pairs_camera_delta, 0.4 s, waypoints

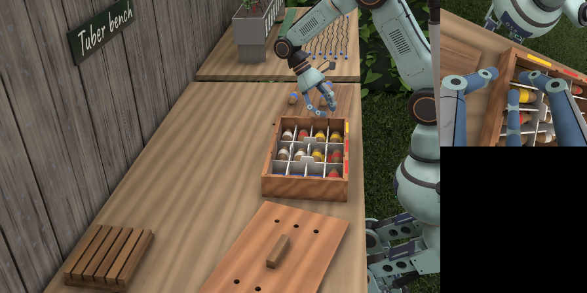R 364 -126 1626, 55 84 3, -44 32 -84, 32, tips 0 -34 147, 15 8 147, -18 10 147. Base. Camera 846, -9 -86 -50

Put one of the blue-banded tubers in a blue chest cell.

position x=+13 y=-37 z=+77 rotation rx=+16.4 ry=+19.3 rz=+11.9 thumb thumb_x=+0 thumb_y=+0 thumb_z=+0 index index_x=+0 index_y=+0 index_z=+0 middle middle_x=+0 middle_y=+1 middle_z=+0 | base forward=+0 left=+0 turn_left=+0.0
